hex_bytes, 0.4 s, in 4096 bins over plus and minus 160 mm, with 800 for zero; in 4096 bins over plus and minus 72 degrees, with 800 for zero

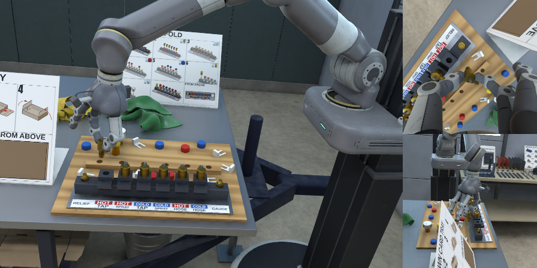R -206 563 908, -12 99 3, -68 -11 73, 19, tips 0 -23 175, 30 101 174, 0 20 177, -30 101 174. Camera 707, 5 49 87, 99 -10 0

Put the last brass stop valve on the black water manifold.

9055A280F80A7A9713F7F8008008008007D58188008008008007D5818
